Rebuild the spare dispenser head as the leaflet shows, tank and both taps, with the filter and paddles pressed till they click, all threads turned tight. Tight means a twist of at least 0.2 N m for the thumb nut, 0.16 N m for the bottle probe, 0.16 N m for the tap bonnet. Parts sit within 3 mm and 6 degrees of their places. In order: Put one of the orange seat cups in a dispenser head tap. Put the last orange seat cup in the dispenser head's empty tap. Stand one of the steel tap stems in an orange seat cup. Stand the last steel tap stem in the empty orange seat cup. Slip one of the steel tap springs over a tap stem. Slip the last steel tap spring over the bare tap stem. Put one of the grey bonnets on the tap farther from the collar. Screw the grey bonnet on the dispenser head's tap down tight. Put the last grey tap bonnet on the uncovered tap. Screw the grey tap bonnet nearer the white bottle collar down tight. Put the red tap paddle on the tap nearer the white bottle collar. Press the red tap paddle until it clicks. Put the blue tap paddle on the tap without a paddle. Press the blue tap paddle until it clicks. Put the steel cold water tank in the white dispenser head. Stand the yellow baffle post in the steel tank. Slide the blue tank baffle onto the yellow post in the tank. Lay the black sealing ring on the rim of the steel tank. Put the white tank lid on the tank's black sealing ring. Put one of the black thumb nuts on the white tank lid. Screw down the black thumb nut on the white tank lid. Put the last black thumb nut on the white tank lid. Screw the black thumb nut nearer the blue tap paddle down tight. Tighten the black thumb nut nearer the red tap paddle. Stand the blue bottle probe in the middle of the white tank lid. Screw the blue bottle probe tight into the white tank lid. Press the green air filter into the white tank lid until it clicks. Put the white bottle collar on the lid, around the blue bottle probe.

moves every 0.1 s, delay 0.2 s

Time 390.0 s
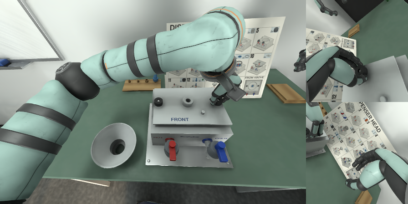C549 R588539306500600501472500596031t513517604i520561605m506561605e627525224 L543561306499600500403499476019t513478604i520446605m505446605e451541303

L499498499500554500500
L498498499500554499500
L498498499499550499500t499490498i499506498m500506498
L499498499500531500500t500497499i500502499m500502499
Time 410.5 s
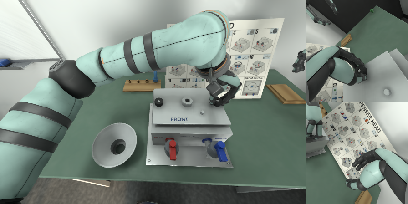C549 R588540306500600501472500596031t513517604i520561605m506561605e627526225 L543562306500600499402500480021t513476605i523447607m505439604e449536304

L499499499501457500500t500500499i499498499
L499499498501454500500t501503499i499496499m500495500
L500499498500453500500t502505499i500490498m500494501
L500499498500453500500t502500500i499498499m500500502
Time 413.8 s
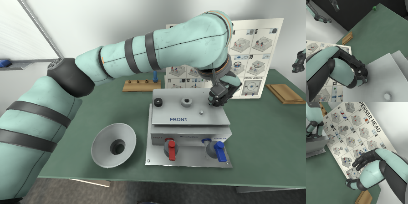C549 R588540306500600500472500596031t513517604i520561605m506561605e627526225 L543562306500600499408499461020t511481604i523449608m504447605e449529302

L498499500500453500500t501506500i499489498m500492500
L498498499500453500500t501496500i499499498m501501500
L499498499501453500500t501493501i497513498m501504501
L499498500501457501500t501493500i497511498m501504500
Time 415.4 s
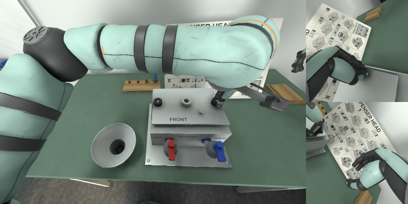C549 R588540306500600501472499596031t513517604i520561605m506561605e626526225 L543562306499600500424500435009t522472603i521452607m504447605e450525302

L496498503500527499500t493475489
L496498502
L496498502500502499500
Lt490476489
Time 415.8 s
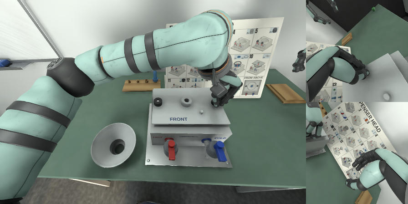C549 R588540306500600501472499596031t513517604i520561605m506561605e626526225 L543562306500600500402500479009t524472603i522452607m505448605e449535303

hold
L498499500500500500500
hold
hold
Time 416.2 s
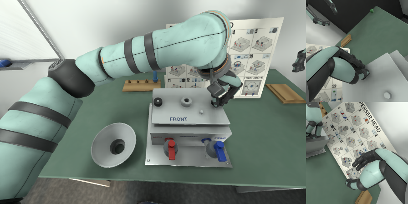C549 R588540306500600501472500596031t513517604i520561605m506561605e626526225 L543562306500600499402500479009t523471603i522453607m505448605e449535304

Lt490476488i494519491
L499499499500500500500
hold
hold
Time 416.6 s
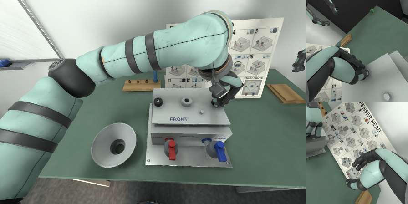C549 R588540306500600501472500596031t513517604i520561605m506561605e627526225 L544562305500600499402500478009t521472603i521454606m505448604e449535303

Lt491474488i495518492m500512495
L499498499500500500500
hold
hold
hold
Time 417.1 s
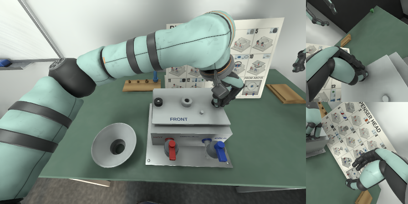C549 R588540306500600501472500596031t513517604i520561605m506561605e627526225 L544562304500600499402499478007t518472603i520455606m506449604e450534303

hold
L495498505501502499500t496486495i498509497m499506498
L494498507501501499500t500499500i500501500m500501500
L494498507501486500500t500501500i499500500m500500499
L495498506500468500500t498502500i500498500m500500499
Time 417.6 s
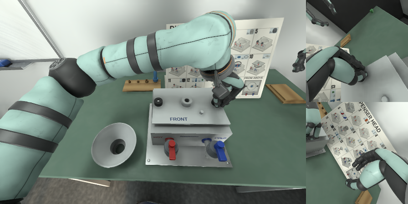C548 R588540306500600501472499596031t513517604i520561605m506561605e626526225 L544562305500600499402500479008t519472603i521454607m507447605e449535304

L496499505500460500500t498502500i499498499m500500499
L496499504501459500500t498502500i500496500m500500499
L496498503501459500500t496508500i498489498m499494499
L496498503501458500500t493503501i499496499m498500500
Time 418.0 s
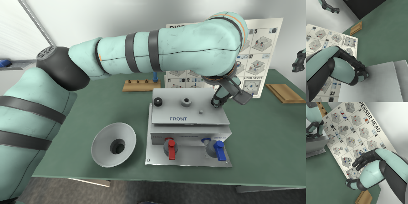C548 R588540307500600501472499596031t513517604i520561605m506561605e626526226 L543562306500600499422499437014t519475604i521452607m507444605e452523301

L497498502501458500500t494496500i498512497m498502500
L498498500501462500500t498483496i497521495m499509498
L497498499501477500500t502472491i493527492m499512496
L496498500500493500500t504468487i491526490m499513495
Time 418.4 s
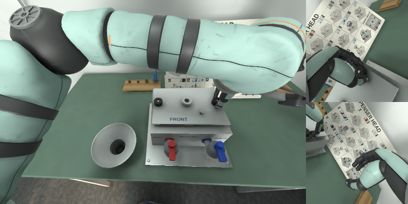C549 R588540306500600500472500596031t513517604i520561605m506561605e626526225 L543562306500600500480500402020t512479605i524448608m506444605e463509292

L496498500500500500500t505469487i491523491
L496498501500503500500m499514494
L495498500500517500500
L495498500500531500500t503470487
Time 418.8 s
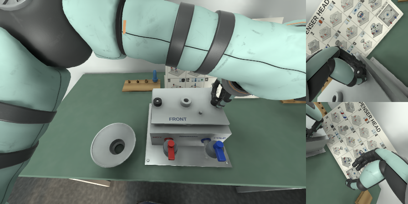C549 R588540306500600500472500596031t513517604i520561605m506561605e626526225 L543562306501600500485500401015t512476604i523453607m505445604e464508291

L495499501500537500500
L495499501500539500500
L495498500500539500500t496470487i494519492m501511495
L495498500500536500500
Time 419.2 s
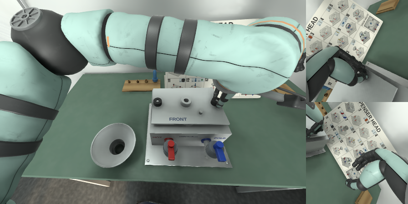C549 R588540306500600501472500596031t513517604i520561605m506561605e626526225 L543562306500600500444500417012t519475604i521453607m504448604e454519299

L495498501500523499500t492472487
L496498503
L496498503500502500500t490476488i493517493m501513494
hold
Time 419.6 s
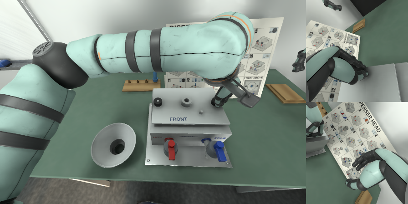C549 R588540306500600501472499596031t513517604i520561605m506561605e626526225 L543562306500600500415500447008t521471603i523455606m504446604e449527302

Lt488476488i493516493
L498499500500500500500
Lt487475488i494514495
Li497504499m499514494
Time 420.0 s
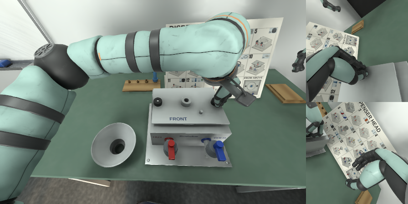C548 R588540307500600501472499596031t513517604i520561605m506561605e626526226 L543562306500600499415499447007t520472603i523458606m505446604e450527302

Lt491477488i500497501m499516492
hold
L496498505t496485494m500512495
L495498507500502499500t498497499i501500500m499503499
L495497508501497499500t500502500i501499500m499500500
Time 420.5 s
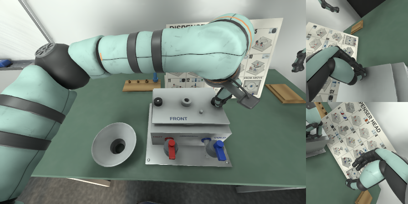C548 R588540307500600501472499596031t513517604i520561605m506561605e626526226 L544562305499600499415499447003t516470603i519463604m506444604e450527303

L495498508501478500500t499503500i501498501m499499500
L496498507500460500500t499503500i501497501m500499500
L496498508500453500500t499503499i501496501m500500499
L496499507501453500500t497496499i499501499m500504499
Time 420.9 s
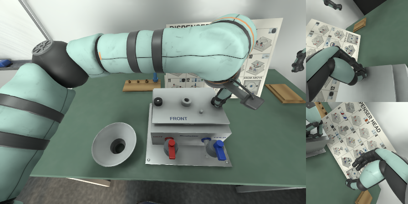C548 R588540307500600501472499596031t513517604i520561605m506561605e626526226 L544562305500600499435499424009t516473603i521462604m506440605e454520300

L495499506501452500500t499484495i496507497m499510497
L494498505501458500500t501474490i494511494m499514495
L492498504501478500500t502474489i494511494m499514495
Lt501475488i495511494
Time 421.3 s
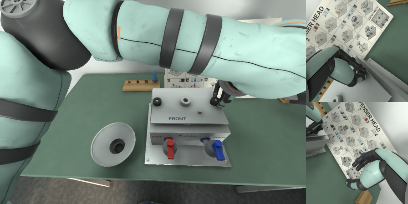C548 R588540307500600500472500596031t513517604i520561605m506561605e625526226 L544562306500600500491500400007t515472603i520463604m506442605e468506289

Lt501474488m499513495
L492498502500505500500m499514495
L492499502500520500500t500474488
L492499502499533500500
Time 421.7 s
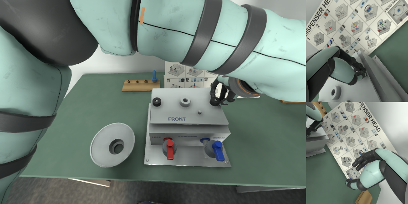C548 R587540307500600501472499596031t513517604i520561605m506561605e625526226 L543562306500600500502500400005t517470603i520463604m505442605e468505288

L492499502499538500500t499474488m500514495
L492499503500538499500m500514494
L492499504500538499500
L493499504500534499500t497475487m500514494
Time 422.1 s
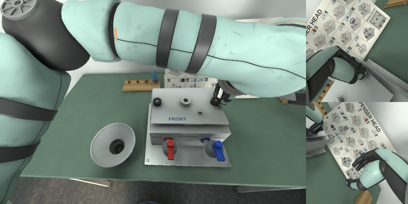C548 R587540307500600501472499596031t513517604i520561605m506561605e626526226 L544562306500600500456499410003t520468603i521460605m505444605e456515297

L494499505501520499500
hold
L495499506500501500500i492516492
hold
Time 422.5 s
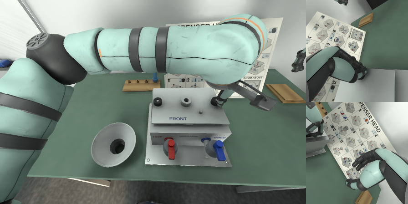C548 R588540307500600501472499596031t513517604i520561605m506561605e626526226 L544562305500600500425500433002t520466603i522459605m505444605e451523301

hold
L498499501
hold
Li492515492
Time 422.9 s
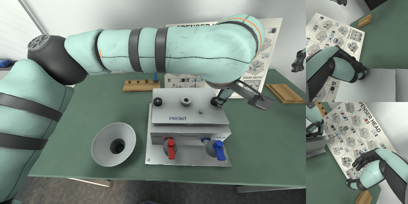C548 R588540307500600501472499596031t513517604i520561605m506561605e626526226 L544562306500600500425500433002t521467603i522460605m505444605e452523301

hold
L499498499500500500500
hold
hold
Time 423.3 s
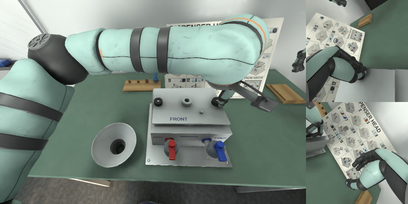C548 R588540307500600501472500596031t513517604i520561605m506561605e626526225 L544562305500600500426500433002t520467603i522460605m505444605e453522301

Lt497478488i493513493
L499498499500500500500t497479487i493513493
Lt497480487i494511493m500514494
Lt497481487i493511494
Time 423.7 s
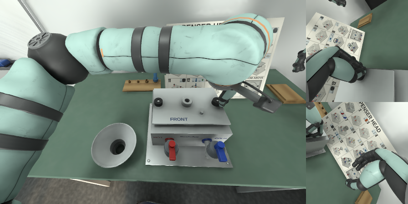C549 R588540306500600501472500596031t513517604i520561605m506561605e627526225 L544562304499600500426500433000t520465602i521461604m505444605e453522300

Lt497482488i494510494
Li493510495
Lt498484489i494510495
hold
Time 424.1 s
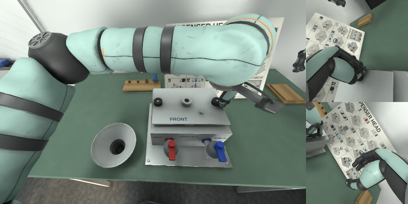C549 R588540306500600501472500596031t513517604i520561605m506561605e626526225 L545562304499600500426499433000t518464600i522460604m505446604e453522300

L496497501t497486490i494507496m500512495
L493497505500502499500t496497496i498499500m500506497
L491497507500498499500t494514501i502485503m500498500
L491497507500482499500t493522503i503479503m500493501
L493498505500467500500t490522504i501477501m500493501
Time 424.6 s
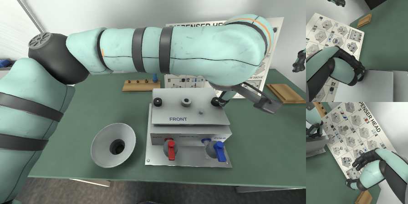C548 R588540306500600501472499596031t513517604i520561605m506561605e626526225 L544562305500600500427500432002t520465598i520456606m506445604e451522301

L495498502500462500500t489517504i500486500
L499498499500461500500t496509502i500508500m500504501
L501498499501461500500t500505501i498515499m500504500
L499498499501466500500t501502501i497519498m500505500
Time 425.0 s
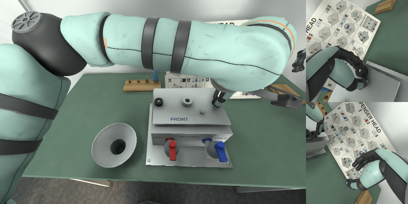C549 R588540306500600500472500596031t513517604i520561605m506561605e627526225 L543562306500600499465499406038t511487603i523433607m506439605e462510293

L497499499500481500500t501500501i495519498m500506500
L495499498500495500500t501500501
Li494515498m500505500
L495499497500505500500t501494500i493515497m499502499
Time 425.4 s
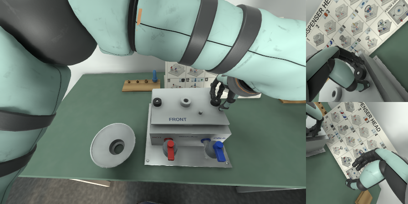C549 R588540306500600500472500596031t513517604i520561605m506561605e626526225 L543562307500600500503500400033t512490604i526443608m506446606e468504287

L496499497500520500500t502483498i492520495m499506497
L496499497499533501500t502473493i491524491m499511494
L495499498499537500500t503472491i492524490m499514493
L496499498499538500500t502478493
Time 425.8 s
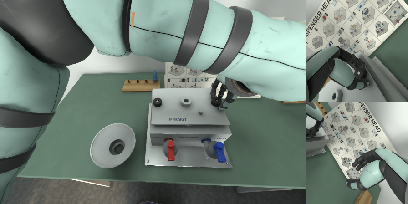C549 R588540306500600501472499596031t513517604i520561605m506561605e626526225 L543562307500600501483501401020t513481604i524449608m505447605e462509292

L496498499500538500500t500476492i492522491m500517493
L496498499500534500500t497477492i493524490
L496498499500520500500
L497499499t494476491m498517492
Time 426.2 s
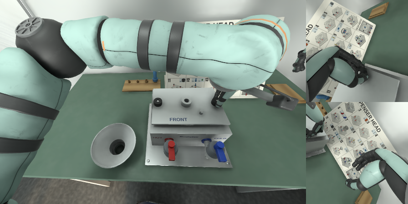C549 R588540306500600501472500596031t513517604i520561605m506561605e626526225 L543562306500600500433500425015t519477603i522451607m505448605e452521300

Li492521491
hold
L498498499500500500500
hold
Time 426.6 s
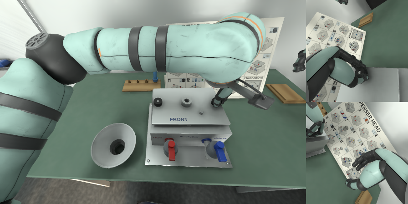C549 R588540306500600501472499596031t513517604i520561605m506561605e626526225 L543562306500600501426500433015t516478604i523453607m508448605e451522300

Lt496474490i493519492
hold
Lt497480493i495514495m496514494
L496499500500502499500t499493499i498505499m498505499
L495499500499501499500t500501500i500499500m501500500
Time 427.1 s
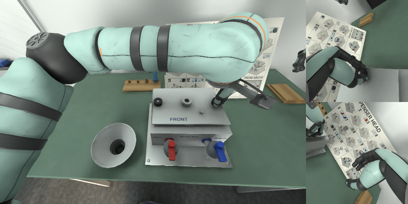C549 R588540306500600501472500596031t513517604i520561605m506561605e626526225 L544562306499600501426500432015t515479604i522454607m508448605e452522300

L495499500499486500500i499498500m502499500
L496499500500470500500t500502500i499499500m502499499
L497499500501463500500t500503500i499496501m501499500
L497499500500461500500t498495500i497508498m496505499
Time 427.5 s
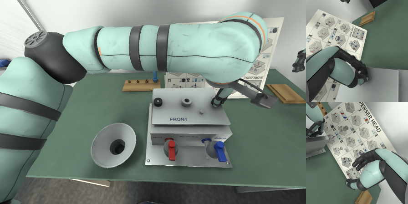C549 R588540306500600500472500596031t513517604i520561605m506561605e626526225 L543562306500600499437499422019t515480604i523451607m509445606e455517298

L496499500500460500500t499482496i494517494m496511496
L497499500501463500500t500472491i492523491m496516493
L496499500501478500500t502471488i491523490m498518492
Lt505471488
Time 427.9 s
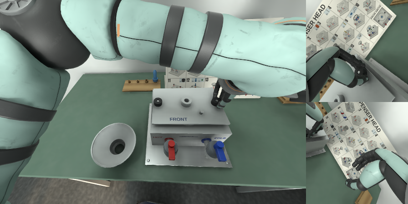C549 R588540306500600500472500596031t513517604i520561605m506561605e626526225 L543562306500600500491500400016t513477604i524452607m506445606e468505288

Lt503472488i494515493m498519491
L493498499500503500500i493516492m498518493
L493498499500517500500
L493499499499531500500
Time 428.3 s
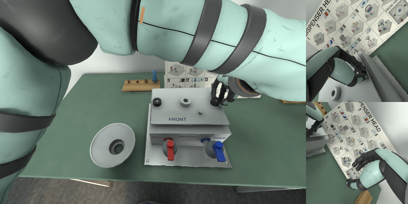C549 R587540306500600500472500596031t513517604i520561605m506561605e625526225 L543562306500600501503501400010t515474604i521458606m508446605e468504287

L493499500499537500500
L494499499499539500500
L494499499500539500500
L494499500500536499500
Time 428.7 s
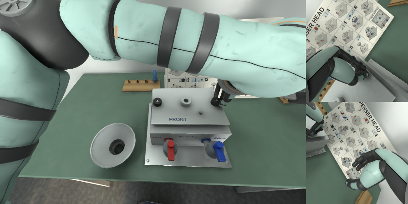C549 R587540306500600501472500596031t513517604i520561605m506561605e626526225 L543562306500600500459500409007t521472603i522457606m508447606e457514296

L493498500500523499500t494480490
L493498500500509500500t492487494m497514493
L493498500
hold
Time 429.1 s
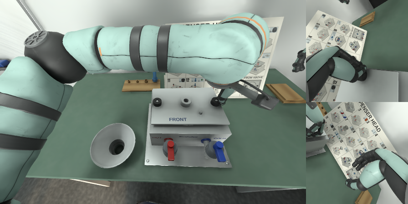C549 R587540306500600500472500596031t513517604i520561605m506561605e626526225 L543562306500600501426500433000t525461599i522457606m508449605e451522300

L497498499500500500500
hold
Lt493485493i492518491m498516492
hold
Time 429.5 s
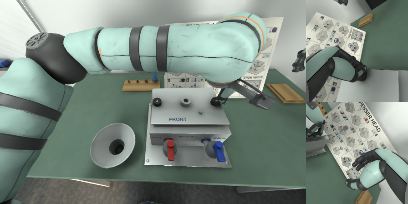C549 R587540306500600500472500596031t513517604i520561605m506561605e626526225 L544562306499600500426500433000t524461600i522458606m506451605e452522300

Lt495486493
L493498499500502499500t494491496i495511495m502511495
L490498500t493506502i499497500m504499499
L490498500500489500500t492521504i500485501m503490500
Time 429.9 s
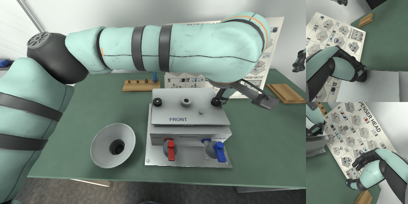C549 R588540306500600500472500596031t513517604i520561605m506561605e626526225 L544562306500600500426500433000t524461600i521458606m501452605e451522300

L491498501500472500500t491526504i501482500m501488500
L493498501500463500500t486531505i501482499m501489500
L495499499500461500500t485521506i500496500m501500500
L495500498500461500500t486510505i500507499m501504500
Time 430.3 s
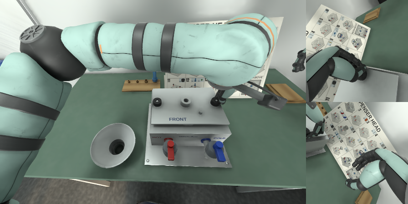C549 R587540306500600501472500596031t513517604i520561605m506561605e626526225 L543561306500600500446500416008t526463599i520443606m504442605e457514296

L495501498501462500500t487505504i499507500
L497499499501475500500t494501500i499508499m500505500
Lt497499500i500502499m500505500
L499499500500500500500m500505500
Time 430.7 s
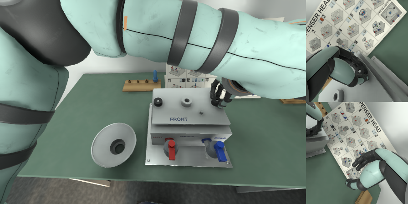C548 R588540306500600501472500596031t513517604i520561605m506561605e627526225 L543562306500600500503500400022t514478605i520444606m505444605e469504288

L499499499500502500500t499495499i500503499m500501499
L499498499500514500500t501482495i499508498m500505497
L499499498500529500500t502472490i498514496m500510495
L499499499500536499500t503469487i497516494m499513494
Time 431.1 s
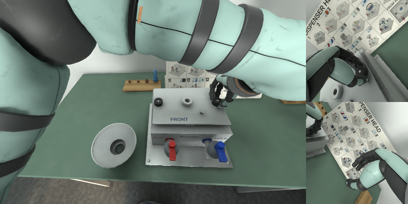C549 R588540306500600500472500596031t513517604i520561605m506561605e627526225 L543562306500600500500500400021t514479605i520446605m505446605e467505289

L499498500500538499500i497516494
L499498500500538500500t499471488
L500498499500537500500i498517494m501511495
L500498499500525499500t495471488
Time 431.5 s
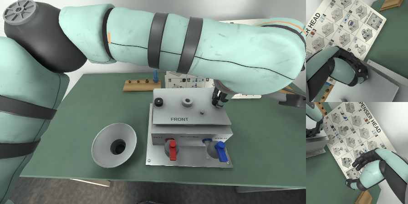C549 R588540306500600500472500596031t513517604i520561605m506561605e627526225 L543562306500600500448500415016t519476604i519446605m503448604e455517298

L499498499499510499500
hold
L500498498500501500500t492472487
hold
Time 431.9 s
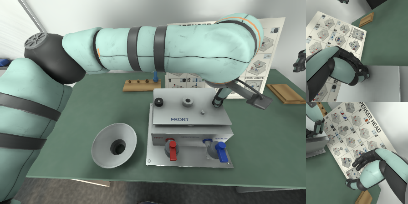C549 R588540306500600500472500596031t513517604i520561605m506561605e627526224 L543562306500600500426500433016t521476604i519446606m504449604e451522300

L499498499500500500500t491472487
hold
Lt490472487
hold
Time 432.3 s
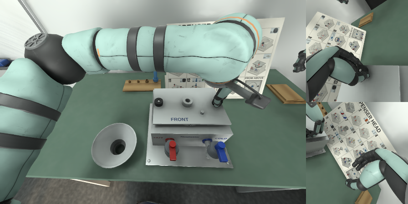C549 R588540306500600500472500596031t513517604i520561605m506561605e627526224 L543562307500600501426500433016t521476604i519446606m504449604e451522300

Lt491473488i498517494m500509495
Lt495487496i500508498m500505498
Lt501500500i500499500m501500500
Lt500501500m500499500
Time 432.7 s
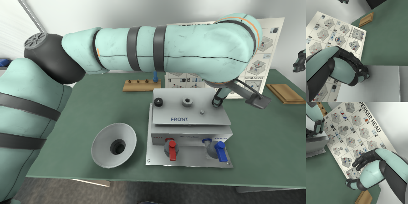C549 R588540306500600501472500596031t513517604i520561605m506561605e627526225 L543562307500600501426500433016t520476604i519446606m504449604e451522300

Lt500501500i499498500m500498500
Lt499502500i500498500m500497500
Lt499503500i500497500m500496500
Lt495506500i500495499m501492500
Lt494504500
